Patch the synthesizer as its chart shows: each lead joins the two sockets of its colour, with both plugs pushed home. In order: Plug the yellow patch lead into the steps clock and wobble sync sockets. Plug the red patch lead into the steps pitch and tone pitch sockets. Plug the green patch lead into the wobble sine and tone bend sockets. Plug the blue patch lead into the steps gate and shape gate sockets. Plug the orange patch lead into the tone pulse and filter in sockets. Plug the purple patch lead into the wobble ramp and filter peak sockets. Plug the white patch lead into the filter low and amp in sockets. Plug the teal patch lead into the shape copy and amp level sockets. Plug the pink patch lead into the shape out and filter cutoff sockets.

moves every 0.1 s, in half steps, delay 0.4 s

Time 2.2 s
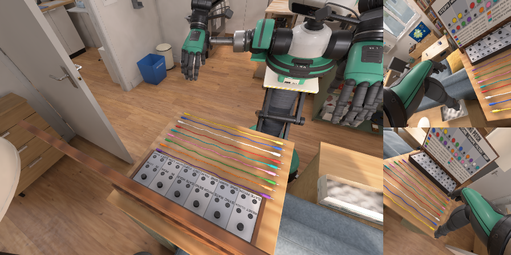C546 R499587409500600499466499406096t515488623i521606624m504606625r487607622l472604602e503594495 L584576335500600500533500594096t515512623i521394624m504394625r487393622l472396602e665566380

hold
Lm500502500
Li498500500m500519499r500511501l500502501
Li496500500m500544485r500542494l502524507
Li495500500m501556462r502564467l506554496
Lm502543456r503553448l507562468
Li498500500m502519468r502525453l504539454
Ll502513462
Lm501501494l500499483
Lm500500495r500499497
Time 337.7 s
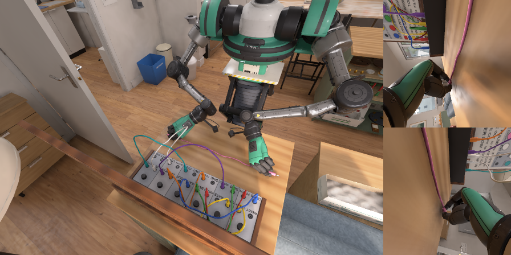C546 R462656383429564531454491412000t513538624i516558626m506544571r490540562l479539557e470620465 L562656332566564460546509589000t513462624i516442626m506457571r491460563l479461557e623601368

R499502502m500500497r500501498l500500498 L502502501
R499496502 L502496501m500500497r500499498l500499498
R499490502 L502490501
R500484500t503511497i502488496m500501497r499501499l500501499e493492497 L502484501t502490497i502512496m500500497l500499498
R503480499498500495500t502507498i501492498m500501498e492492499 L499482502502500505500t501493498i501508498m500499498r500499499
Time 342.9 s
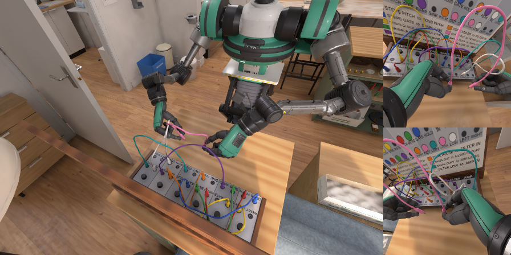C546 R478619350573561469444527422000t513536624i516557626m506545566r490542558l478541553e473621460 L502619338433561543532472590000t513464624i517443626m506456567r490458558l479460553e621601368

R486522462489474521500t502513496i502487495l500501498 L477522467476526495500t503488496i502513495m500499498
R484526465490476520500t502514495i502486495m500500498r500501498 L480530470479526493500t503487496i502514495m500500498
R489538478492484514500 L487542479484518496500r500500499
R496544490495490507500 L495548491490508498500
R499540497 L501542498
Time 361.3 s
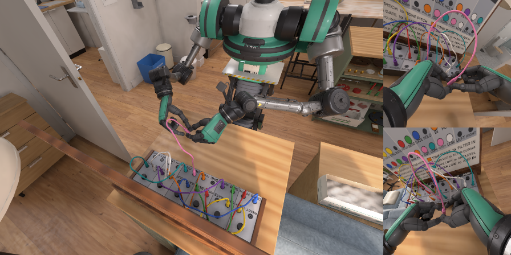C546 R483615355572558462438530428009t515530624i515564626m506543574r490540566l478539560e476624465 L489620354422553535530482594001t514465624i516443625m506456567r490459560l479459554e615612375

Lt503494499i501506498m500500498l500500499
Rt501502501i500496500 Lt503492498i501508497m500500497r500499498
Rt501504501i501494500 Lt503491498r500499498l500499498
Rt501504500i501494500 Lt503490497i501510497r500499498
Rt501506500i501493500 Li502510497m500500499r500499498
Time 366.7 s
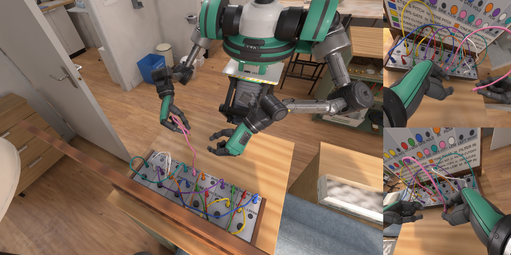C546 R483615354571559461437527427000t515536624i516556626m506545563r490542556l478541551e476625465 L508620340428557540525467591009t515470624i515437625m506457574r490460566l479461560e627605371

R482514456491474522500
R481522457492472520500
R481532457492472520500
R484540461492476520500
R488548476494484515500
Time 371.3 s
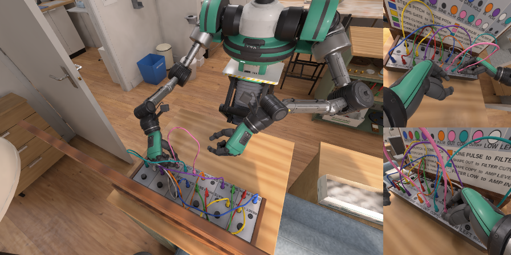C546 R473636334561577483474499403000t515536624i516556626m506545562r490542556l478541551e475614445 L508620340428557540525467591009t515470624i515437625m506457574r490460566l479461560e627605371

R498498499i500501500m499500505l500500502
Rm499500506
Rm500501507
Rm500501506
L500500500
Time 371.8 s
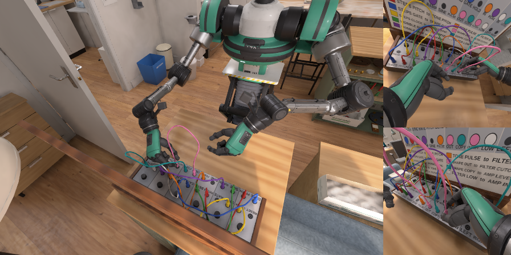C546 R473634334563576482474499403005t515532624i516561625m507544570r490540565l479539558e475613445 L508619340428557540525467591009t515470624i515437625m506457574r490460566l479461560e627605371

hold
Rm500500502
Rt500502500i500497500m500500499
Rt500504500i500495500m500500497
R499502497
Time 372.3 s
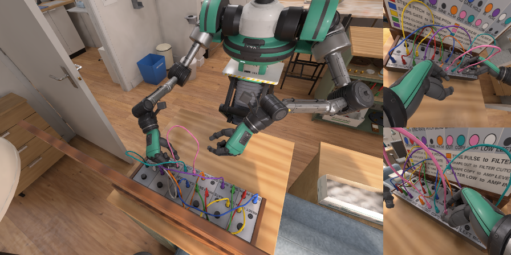C546 R473634334563576482474499403006t515532624i516562625m506544577r490540566l479539560e474613445 L508620340428557540525467591009t515470624i515437625m506457574r490460566l479461560e627605371

R499502497501498498500t500504500i501495500
Rt500503500i501495500
R500502500t499499500
R500506500t500504499i501495498m500500499
R502510501t500510497i501490496m500500497r500500498l500500498
R502516501t501514496i502488495m500500497r500500497l501500497
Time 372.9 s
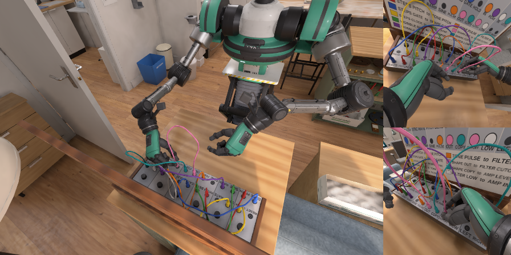C546 R472634334563575483475499403000t516536624i516556626m506544574r490540566l479539560e474613444 L508620340428557540525467591009t515470624i515437625m506457574r490460566l479461560e627605371

R502520501m500500497
R502526501m500500497r500500497l501501497
R502528501m500500497r500500497
R502530501m500500497l500500498
R499530502m500500497r500500497l500500498
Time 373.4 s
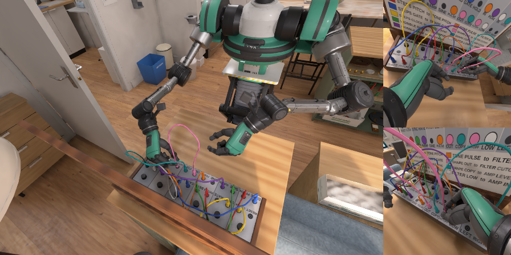C546 R473635334564575482475499403000t517537624i517554625m506544570r490540563l479539557e475613444 L508619340428557540525467591009t515470624i515437625m506457574r490460566l479461560e627605371

hold
R500522504m500501498r500501497l500501498
R501522507
R504522506
R503520503r500501498l500501498
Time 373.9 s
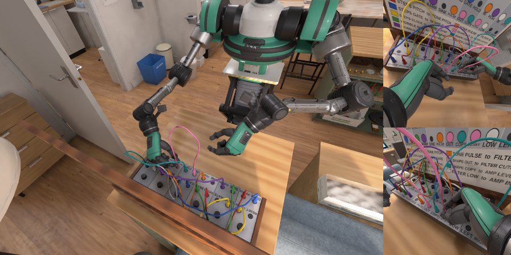C546 R473637333564575482475498403000t518536624i517553625m506544565r490540560l479540554e475613444 L508620340428557540525467591009t515470624i515437625m506457574r490460566l479461560e627605371

R501514503
R501508503
R501506503m500499500r500502499
hold
hold
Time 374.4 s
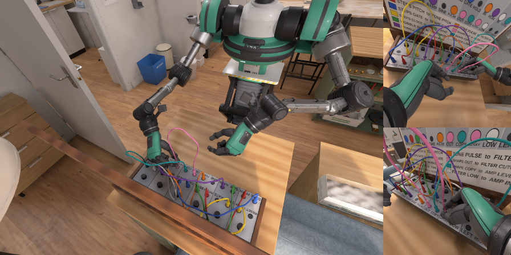C546 R473636334563575482475499403000t518537624i517554625m506546563r490541556l478542551e475613444 L508620340428557540525467591009t515470624i515437625m506457574r490460566l479461560e627605371

R498506504 Lt500501500i500498500
R489502506t499509497i501492497m500499501r499500501l500500501 L507500499498500499500t500505500i500494500e512492498
R480492511t498499499i499502499m500501504r500497503l501498503 L519502497494500498500
R478474521500502500500t498490500i498512500m500499509r500496506l501497505 L531504493492500499500t500504500
R484456534t499487501i498514500m500499509r500498509l500498505 L540506493489500500500
R506450559498504499500t499488501i498514501m500499507l500499503 L553504492486498498500
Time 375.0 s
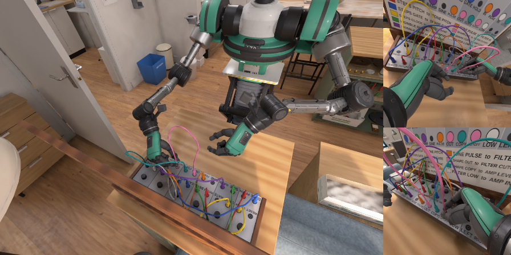C546 R472636334564575483475499403000t517537624i517554625m507545563r490543556l478542551e475613444 L508620340428557540525467591011t515471624i515435625m506456574r490460566l479461560e628604370

R522454578499508497500t500494500i499506500m500499504l500500502 L565506490484498498500
R522470589500514496500l501500502 L567506489484500498500
R512486587500522496500r500500501e490530602 L567508489484500498500
R499496575500530496500l500500502e499526597 L566508486484500498500
R494500562499534493500l500500502 L566508486482500497500
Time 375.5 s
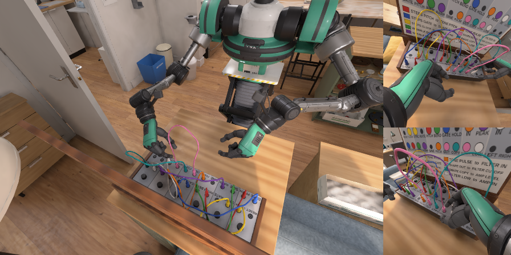C546 R471627344563575481472499404016t515525625i515569626m507544573r490540565l478539556e471615451 L519621338429562533523476594017t515475624i515431625m506456574r490460566l479461560e637603372

R492500555499536493500 L568508487482500497500
R496500552498534495500 L566508488484500498500
R497500544498528495500 L554506490487500499500
R497502533500522496500 L537504494491500501500
R498502516 L519502495
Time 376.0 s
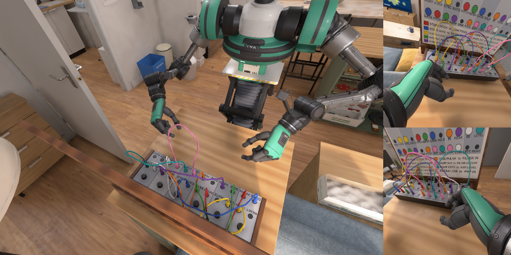C546 R471625365557572462445499416017t515524624i515569625m507543574r490540566l478539560e472625481 L539624333431569521523493597017t515475624i515431625m506456574r490460566l479461560e657596380

L505502498498500499500
R498500499500500500500
hold
hold
hold
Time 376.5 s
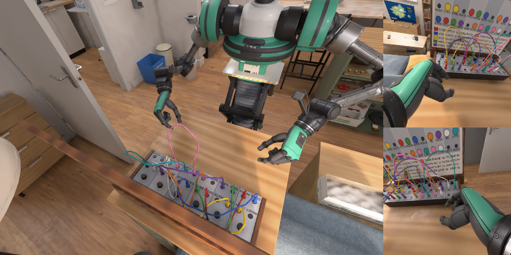C546 R471625372552571452432500426017t515524624i515569625m507543574r490540566l478539560e476627490 L548625331431571516522500597017t515475624i515431625m506456574r490460566l479461560e665590384

hold
hold
hold
hold
hold
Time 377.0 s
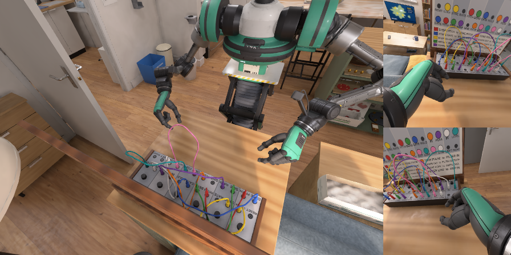C546 R471625372552571452432500426017t515524624i515569625m507543574r490540566l478539560e476627490 L548625331431571516522500597017t515475624i515431625m506456574r490460566l479461560e664590384

hold
hold
hold
hold
hold
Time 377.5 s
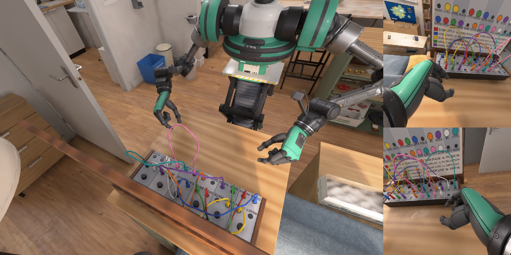C546 R471625372552571452432500426017t515524624i515569625m507543574r490540566l478539560e476627490 L548625331431571516522500597017t515475624i515431625m506456574r490460566l479461560e664590383

hold
hold
hold
hold
hold
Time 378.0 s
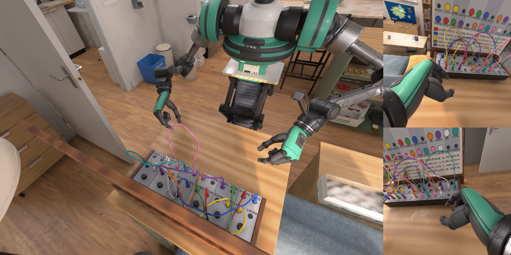C546 R471625372552571452432500426017t515524624i515569625m507543574r490540566l478539560e476627490 L548625331431571516522500597017t515475624i515431625m506456574r490460566l479461560e664590383

done
